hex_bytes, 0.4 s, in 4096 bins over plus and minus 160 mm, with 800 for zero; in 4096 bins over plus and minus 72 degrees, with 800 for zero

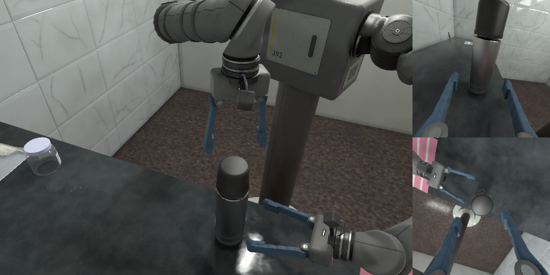R 58 387 460, 0 100 -1, -99 0 -17, 100. L 126 593 401, -87 23 43, 44 0 90, 110. Camera 694, 0 63 78, 100 1 0

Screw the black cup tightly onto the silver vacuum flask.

6EB7AF79280080080031A8058056D48008008001C9
